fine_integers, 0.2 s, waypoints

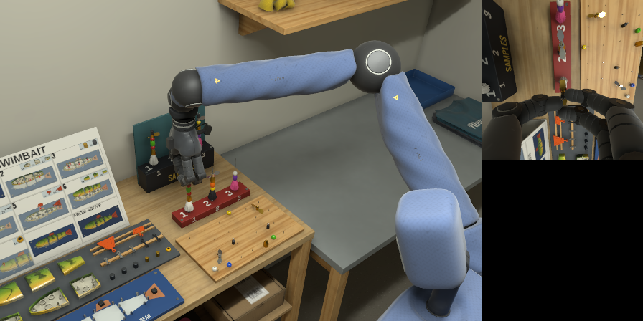R 790 109 1031, 0 -1 -100, -100 3 0, 0, tips 0 -11 159, 15 12 161, -15 3 158. Base. Camera -211 671 1937, 65 -49 -59, -57 -82 5
79005,10864,103096,21789,-22542,39,0,0,-1088,15923,1517,1239,16095,-1517,311,15758,0,0,0

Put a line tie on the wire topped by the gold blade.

78938,10892,103027,21794,-22543,38,0,0,-328,15475,1517,42,15445,-1517,110,15617,-7,9,1
